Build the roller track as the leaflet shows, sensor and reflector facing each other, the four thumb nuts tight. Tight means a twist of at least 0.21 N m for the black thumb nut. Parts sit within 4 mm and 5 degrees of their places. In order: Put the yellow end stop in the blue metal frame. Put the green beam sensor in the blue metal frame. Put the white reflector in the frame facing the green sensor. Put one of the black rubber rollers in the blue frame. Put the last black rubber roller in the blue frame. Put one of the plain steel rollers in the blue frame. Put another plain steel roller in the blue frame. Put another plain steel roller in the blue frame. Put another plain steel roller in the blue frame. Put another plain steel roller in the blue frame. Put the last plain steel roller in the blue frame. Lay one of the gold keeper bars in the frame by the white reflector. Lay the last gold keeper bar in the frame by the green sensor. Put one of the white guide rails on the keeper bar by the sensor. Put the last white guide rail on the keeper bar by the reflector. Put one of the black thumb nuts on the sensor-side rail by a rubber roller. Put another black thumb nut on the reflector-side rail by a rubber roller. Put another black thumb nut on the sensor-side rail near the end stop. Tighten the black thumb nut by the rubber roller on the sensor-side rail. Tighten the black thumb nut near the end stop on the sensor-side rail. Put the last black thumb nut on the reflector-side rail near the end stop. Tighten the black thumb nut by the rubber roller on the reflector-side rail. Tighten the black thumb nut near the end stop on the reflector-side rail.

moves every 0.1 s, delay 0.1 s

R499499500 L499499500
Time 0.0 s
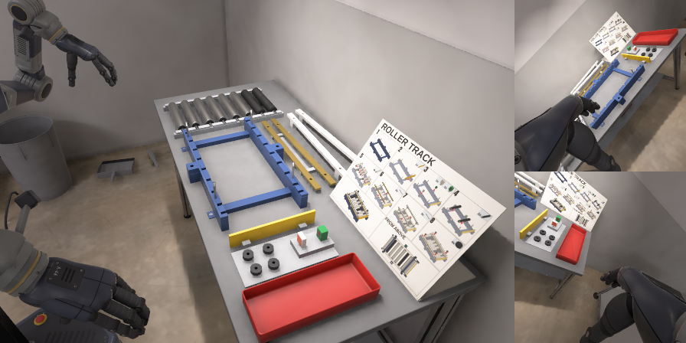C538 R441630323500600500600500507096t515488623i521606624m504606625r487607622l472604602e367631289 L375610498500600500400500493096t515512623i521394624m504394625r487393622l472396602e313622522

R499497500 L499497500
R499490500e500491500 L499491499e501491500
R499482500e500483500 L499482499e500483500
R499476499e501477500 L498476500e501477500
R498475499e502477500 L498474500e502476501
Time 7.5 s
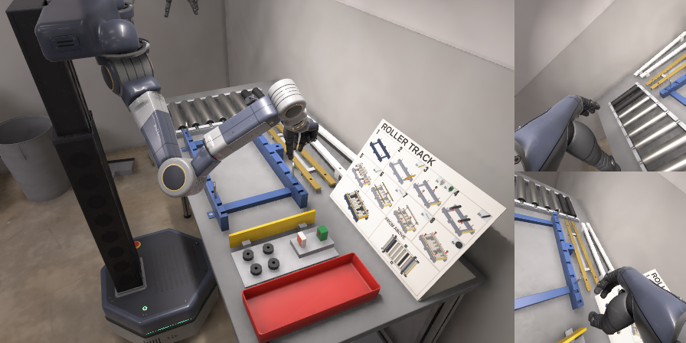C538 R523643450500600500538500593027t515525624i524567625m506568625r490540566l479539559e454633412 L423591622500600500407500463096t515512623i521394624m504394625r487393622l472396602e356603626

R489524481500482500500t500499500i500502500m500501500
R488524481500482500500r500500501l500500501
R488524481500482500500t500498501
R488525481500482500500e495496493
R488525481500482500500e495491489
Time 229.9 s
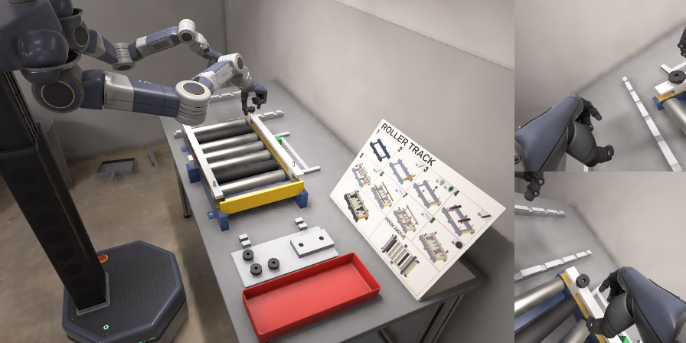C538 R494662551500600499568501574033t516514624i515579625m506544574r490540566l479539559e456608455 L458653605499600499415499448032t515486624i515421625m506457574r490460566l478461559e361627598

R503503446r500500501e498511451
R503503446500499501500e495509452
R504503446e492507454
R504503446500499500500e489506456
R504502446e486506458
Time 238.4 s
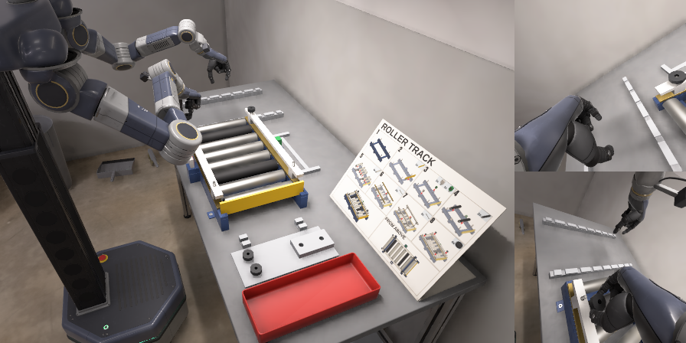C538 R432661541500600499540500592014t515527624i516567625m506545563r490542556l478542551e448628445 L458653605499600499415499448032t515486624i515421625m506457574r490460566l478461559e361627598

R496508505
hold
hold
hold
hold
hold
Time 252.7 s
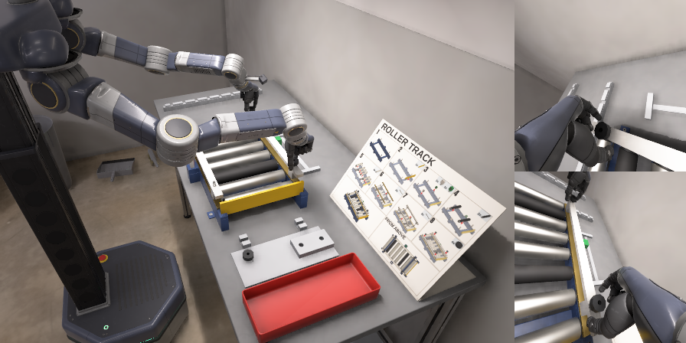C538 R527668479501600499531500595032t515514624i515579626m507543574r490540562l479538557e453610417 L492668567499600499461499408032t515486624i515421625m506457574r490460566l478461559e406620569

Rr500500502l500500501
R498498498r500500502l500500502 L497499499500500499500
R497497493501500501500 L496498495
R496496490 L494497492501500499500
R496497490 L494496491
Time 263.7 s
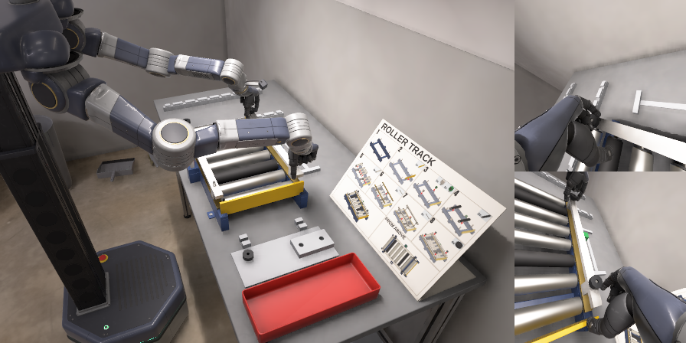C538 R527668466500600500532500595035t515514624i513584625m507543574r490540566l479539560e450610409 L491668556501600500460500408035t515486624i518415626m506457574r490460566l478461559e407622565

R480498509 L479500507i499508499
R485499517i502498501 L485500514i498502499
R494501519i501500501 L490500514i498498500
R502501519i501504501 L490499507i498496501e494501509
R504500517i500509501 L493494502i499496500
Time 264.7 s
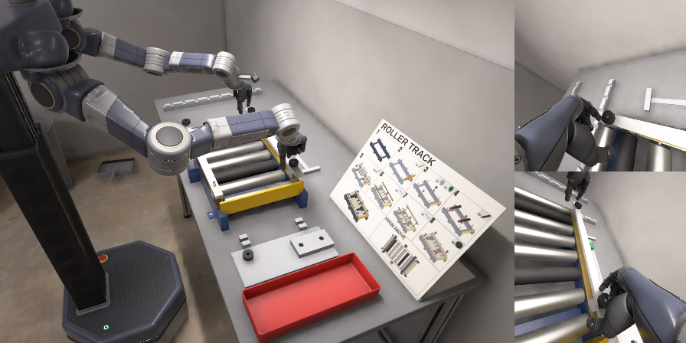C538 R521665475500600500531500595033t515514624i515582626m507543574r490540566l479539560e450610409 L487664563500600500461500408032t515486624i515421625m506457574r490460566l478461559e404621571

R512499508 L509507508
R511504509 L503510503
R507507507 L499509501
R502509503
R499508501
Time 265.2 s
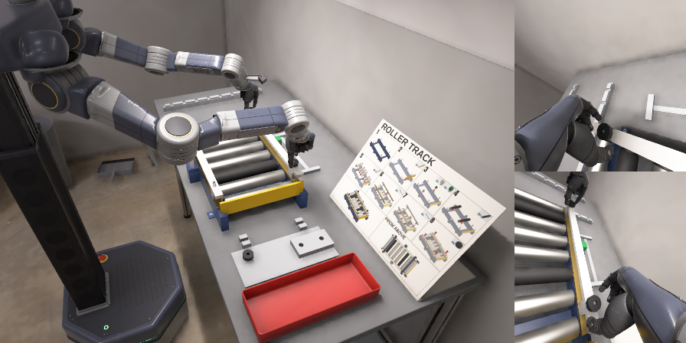C538 R528666478499600500531500595032t515514624i515579626m507543574r490540566l479539560e454608417 L492668567500600500461500408032t515486624i515421625m506457574r490460566l478461559e406620569

hold
hold
hold
R498501500t500505500i500495500 L499502500t500495500i500505500
R498503500 L499504500
R499503500i500495500 Lt500495500i500505500
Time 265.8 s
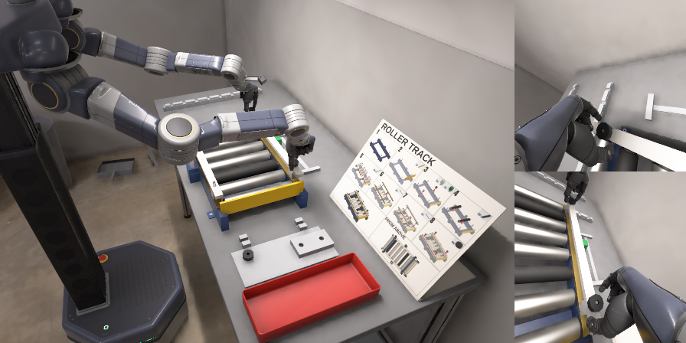C538 R528668478500600500531500595028t515516624i515577626m507543574r490540566l479539560e454610418 L492669567500600500461500408028t515483624i515423625m506457574r490460566l478461559e405621568

Rt500504500i500494500 Lt500496500i500505500
Rt500504500i500494500 Lt500496500i500505500
R497499500500501500500t500504500i500494500e501496500 L498499501500501500500t500496500i500505500
R497499500500505500500t500504500i500494500 L498499500500508500500t500496500i500505500
R499498500500510499500t500504500i500494500 L498500500500515500500t500496500i500506500e492502513
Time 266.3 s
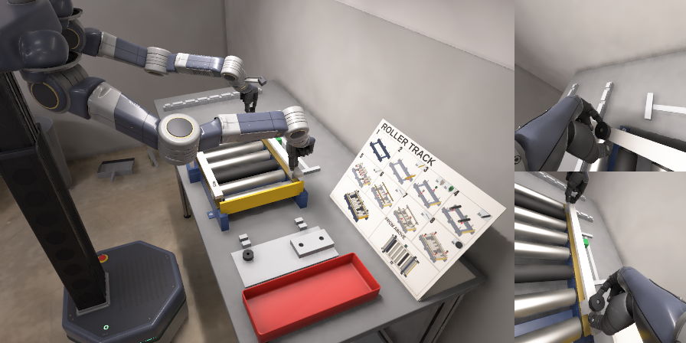C538 R528669478499600500532500595019t515522624i515569626m507543574r490540566l479539560e454609418 L492669567500600500460500408019t515478624i515430626m506457574r490460566l478461559e405621569

R499498500500513500500t500504500i500499500 L498500500500518500500t500496500i500501500
R498499500500513500500t500504500i500500499 L499499500500518500500t500495500
R499499499500513500500t501506499i501490498 L499499500499518500500t500493499i501510498
R499499500500513500500t502518495i503477493m500500497r500501498l501501498 L499499500499518499500t501482494i503523493m500500497r500500498l501500498
R499499500500513499500t504529489i506466486r500500497 L499500500500518499500t503471488i506534486r500500497
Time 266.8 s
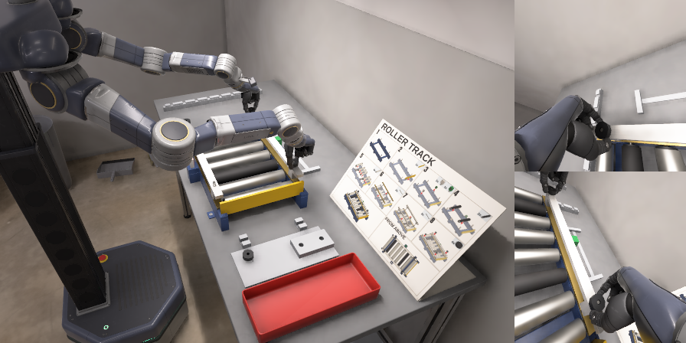C538 R528669478499600500554500584014t514526624i515567626m507543574r490540566l479539560e452609412 L491669567500600500432500427014t515474625i515432626m506457574r490460566l478461559e398624577

R498499500500513499500t504532487i506465484m500500497l501500497 L499499500500518500500t503468487i507535485m500500497r500500497l501500497
R498499499500513500500t505533487m500500497r500500497l500500497 L498499499500518500500t502475491i505527490m500500497r500500497
R498499499500512500500m500500497r500500497e502492498 L498499499500518500500t501484495i503518494m500500497r500500497l501500498e492499510
R498499500500512500500i506465484m500500497r500500497l500500498 L499499499499518500500t500487496i502516495m500500497r500500497l500500498
R498499500500513500500m500500497r500500497l501501498 L499499499499518500500t502483495i502520494m500500497r500500497l500500498
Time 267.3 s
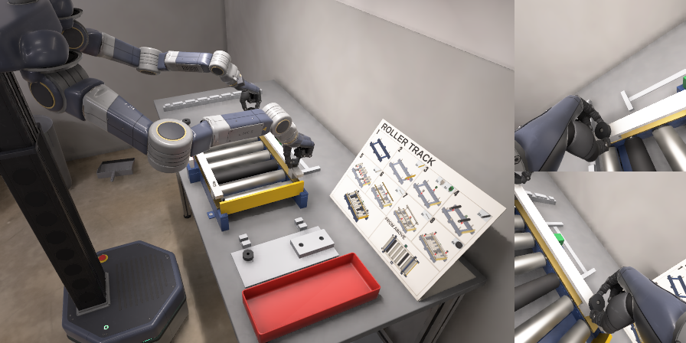C538 R528669478500600500570500571012t514527624i516565626m507543569r491540561l479539556e451607409 L492670567500600500413500451013t514473624i516433626m506457569r490460561l479461556e393625582

R498499500500513500500 L498499499500518499500t503479493i504523492m500500497l500500498
R499499500500513500500m500500497r499501498l500501498 L498499499500519499500t502486496i502516495m500500497r500499497l500499498
R499499500500513500500 L498498499500519500500t503482495i503520494l500499498
R498499500500513500500 L498498499500518500500t503479494i503523492m500499498
R498498499500513500500m500501498r500501498l500501498 L499499499499518500500t503476492i504526490r499499499l500499499e500494505
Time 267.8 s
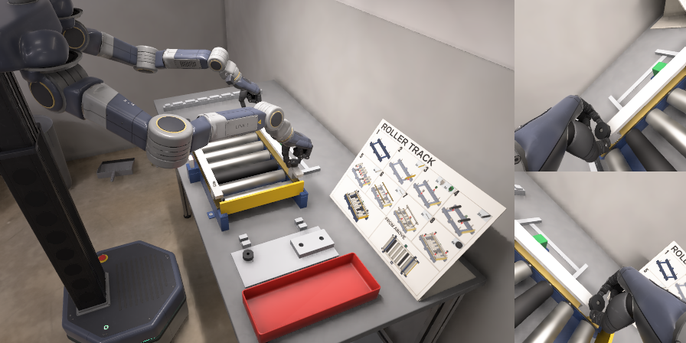C538 R528669478500600500587500550012t514526624i515564626m507543564r490541558l479541553e452604408 L492670567501600500401501487013t515473624i515433625m506457564r491460557l479459552e389625586

R498498499500513500500e505493506 L499499499499518500500t503473491i505529489m500499499
R498499500500513500500 L498498499500518500500t503480494i504522493m500499499r500499499l500499499
R499499500500514500500i507466484m500501500r500502500 L498498499500518500500t502486497i502516496r500498499
R498499500500514500500 L498499499500518500500t502484496i502518495
R498499500500513500500 L498499499500518500500t502481494i503521493
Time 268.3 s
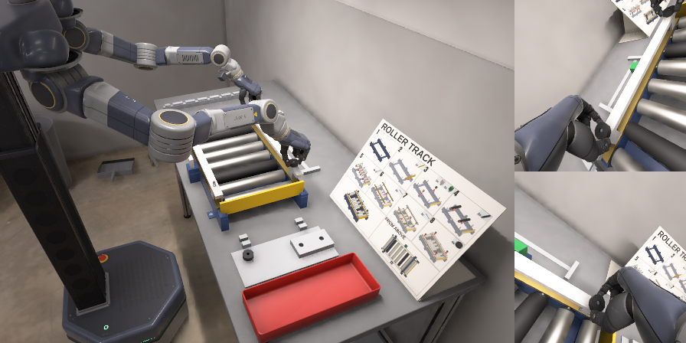C538 R528669478500600500596500527013t514526624i515564626m507545563r490543556l478542551e453602410 L492669567500600499402501521014t515473624i515433626m506455562r490458556l478458551e389622587

R499499499500513500500 L498499499500518501500t502477492i504525491
R499499499500513500500 L498499499500519501500t502485496i503517495
R498499499499513500500 L498499499500519500500t501483495i503520494
R498499499499513500500t508533487e505497512 L498499499500518500500t502479493i504523492
R498499499500513500500 L497499499500518500500t501475492i504526491
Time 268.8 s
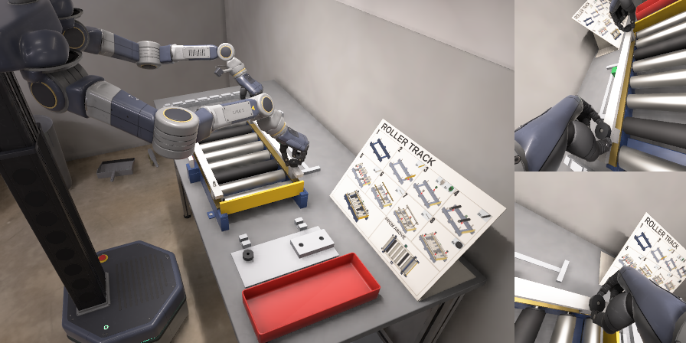C538 R528669478500600500600500506013t512527624i515565626m507545563r490543556l478542551e454602413 L492670568500600499413500550014t516473624i515433625m506455562r490457556l478458551e393620585

R498498499500512500500 L497499499500518500500t501472490i505529489
R498498499500508500500 L497499499500511500500t502470488i506532486
L497499498500504500500t502468487i506533485
Rt510534487i507467485 Li503533485
hold
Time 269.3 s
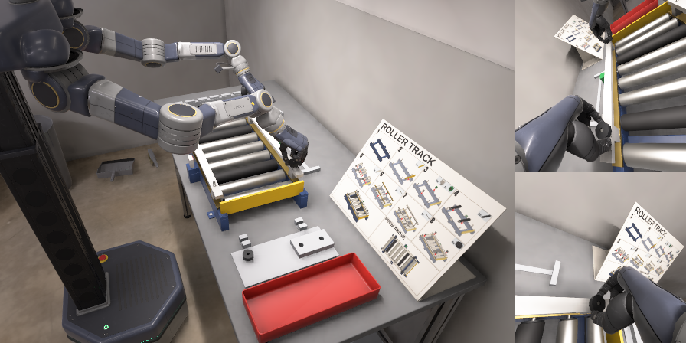C538 R528669478500600500600500490013t512526624i515565626m507545563r490543556l478542551e456601416 L492670568500600499427501568013t516473624i515434625m506455562r490457556l478458551e398618582

R498499500500502500500
R498499500500509500500
R498499500500516500500
R498499500500519500500
R498499500500520500500e506498522
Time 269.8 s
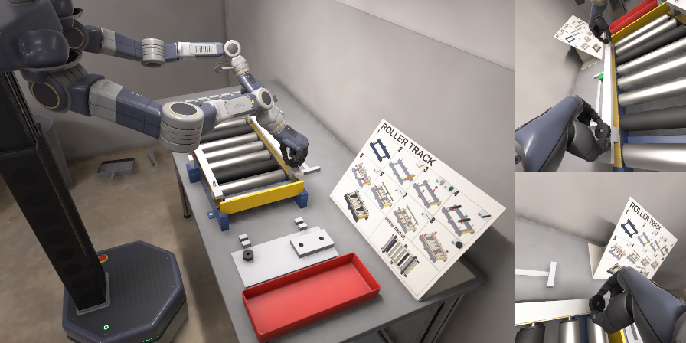C538 R528669478500600500598500478013t513526624i515565626m507545563r490543556l478542551e456602419 L492670567500600499427501568013t515473624i515434625m506455562r490457556l478458551e398618582

R498499500500520500500
R498498499500520500500t512534486
R498498499500520501500
R498499499500519501500
R498499500499512500500
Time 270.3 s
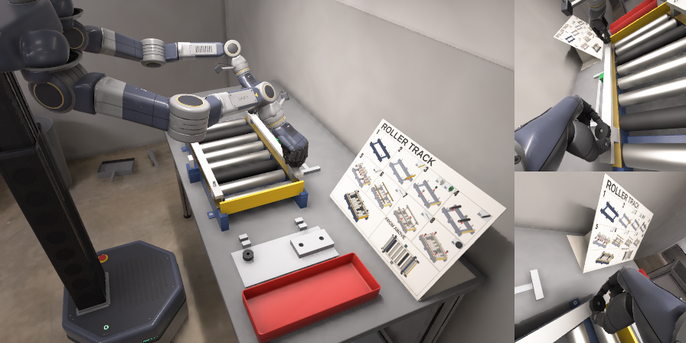C538 R528669478500600501582501442013t510526624i515565626m507545563r490543556l478542551e459602432 L492670567500600499427501568013t515473624i515434625m506455562r490457556l478458551e398618582

R497498500499505500500t515534486
R497498499500502500500
hold
Rt513527491i504474490 Lt503475492i505525491
Rt505509498i501491498 L498498499t501491498i502509498
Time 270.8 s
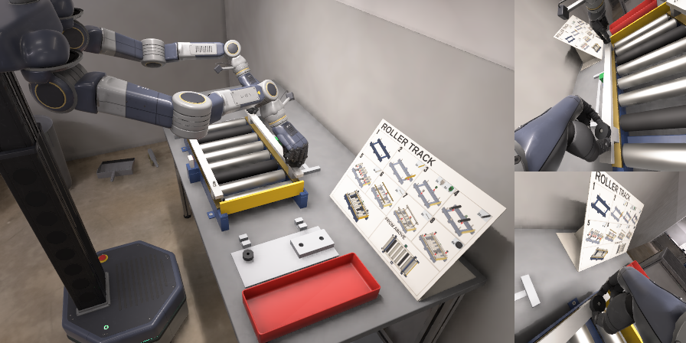C538 R528669478500600500578500437013t509527624i515565626m507545563r490543556l478542551e459602433 L492670567500600499427501568013t515473624i515434625m506455562r490457556l478458551e398618582

Rt500499500i500501500 Lt500501500i499499500
R497497499t500498500i500502500 Lt499502500i498498500
Rt501497500i500503500 L497498499t500502500i499497500
Rt501496500i500503500 Lt500503500i500496500
Rt503490500i500510499m500499505r500498503l500499504 Lt500511500i500489500m500501505r500502504l500502504
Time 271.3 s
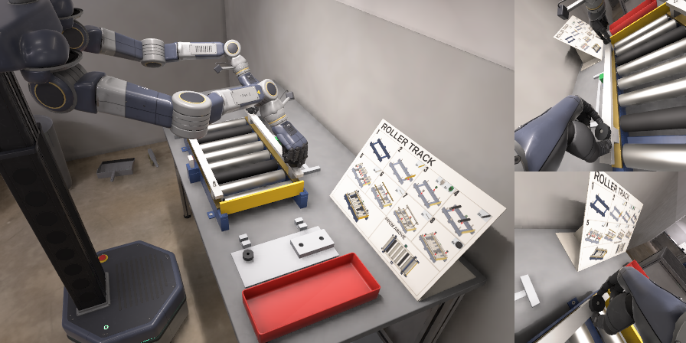C538 R527669478500600500577500436019t509523624i515569626m507545563r490543556l478542551e459602433 L492669567500600499427501569018t515476624i515430626m506455562r490457556l478458551e398618582

R500500500t504491500i500511499m500498507r500499503l500499503 Lt500510500i500491500m500502507r500501504l500501503
Rt504494500i500507499m499498508r500498506l501498506 Lt500506500m500501508r500502507l501502505
Rm499500506r500499503l500499503 Lm500500506l500500503
Rt502499500r500500502l500500503 Lm500500505r500500504l500500503
Rm500500502r500500502l500500502 L498500500r500500502l500500502
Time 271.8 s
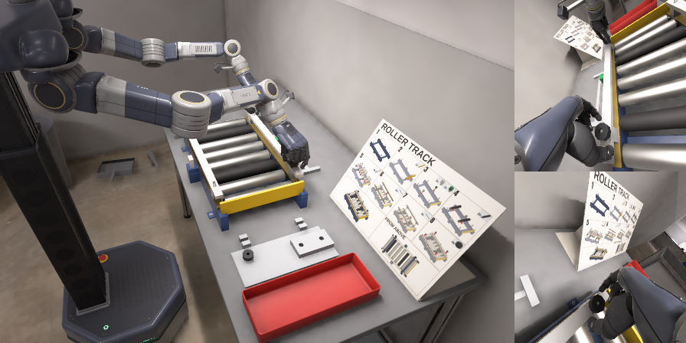C538 R528669478500600500577500436032t514514624i515579625m506543572r490541562l479539557e459602434 L492669567500600499427500568032t515486625i515421626m506457571r490460563l478460556e398617582

Rm500500501 L498500500500495500500r500500502
Rr500500502 L498500500500484500500l501500501
Rr500500502l501500501 L498500500500474500500r500500501l501500501e484508512
L498499500500470500500
Rr500499501 L498499499500470500500l500501501
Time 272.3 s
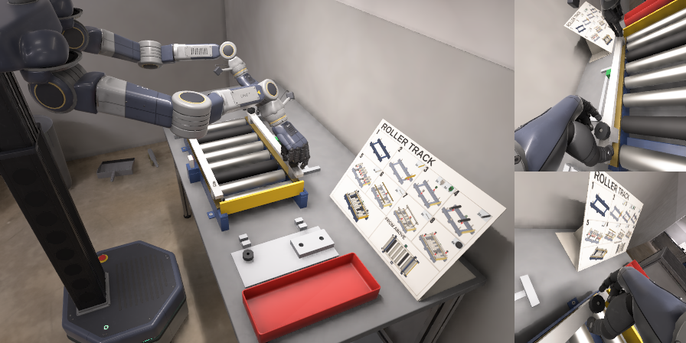C538 R528669478500600500577500436032t515514624i515579625m506544574r490541565l479539559e459602434 L492670568500600499414500551032t515486625i515421626m506457574r490460565l479460558e393620585

Rr500499501 L499499499500470500500
L500499499500470500500
L499499499500470500500
L499499499500470500500
L499499499500469500500e509499492
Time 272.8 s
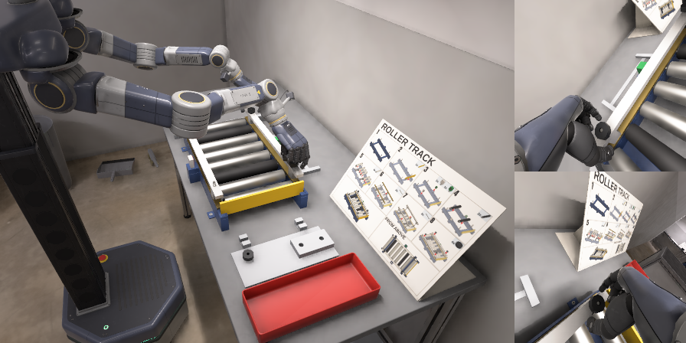C538 R528669478500600500577500436032t515514624i515579625m506544574r490540566l479539559e459602434 L491669567500600499400500497032t515486625i515421626m506457574r490460566l479461559e389623587

L499500499500469500500
L499499500501470500500
L499500499500470500500
L499499499500470500500
L499500500500470500500e521493481
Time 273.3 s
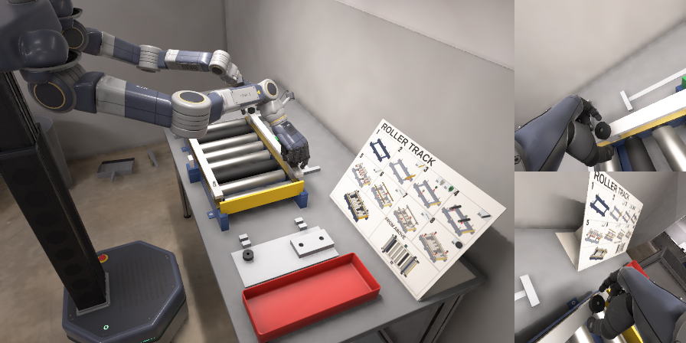C538 R528669478500600500577500436032t515514624i515579625m506544574r490540566l479539559e459602434 L492669567501600499417500444032t515486625i515421626m506457574r490460566l479461559e395623581

L499499500501470500500
L499499500501470500500
L499499499500470500500
L499499499500470500500
L498499500500470500500
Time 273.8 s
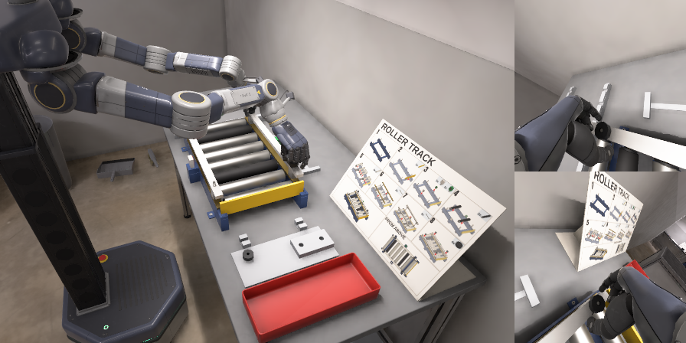C538 R528669478500600500577500436032t515514624i515579625m506544574r490540566l479539559e459602434 L492669567501600500466500406032t515486625i515421626m506457574r490460566l479461559e408619566

L498499500500475500500
L498499500500487500500
L498499500500496500500
hold
hold
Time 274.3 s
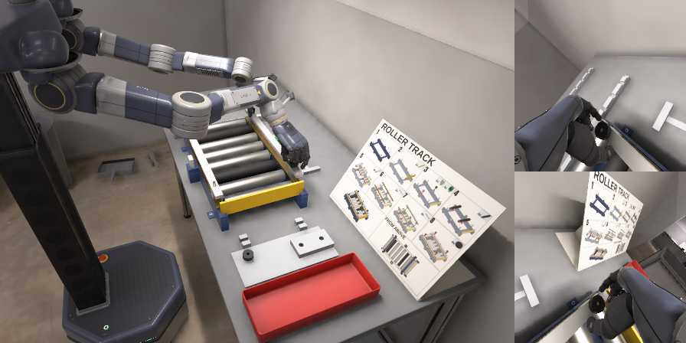C538 R528669478500600500577500436032t515514624i515579625m506544574r490540566l479539559e459602433 L492669567501600500495500400032t515486625i515421626m506457574r490460566l479461559e413615559

Lt500495500i500505500
hold
Lt500495500i500506500
Lt500496500i500507500
Lt500496500i500507500
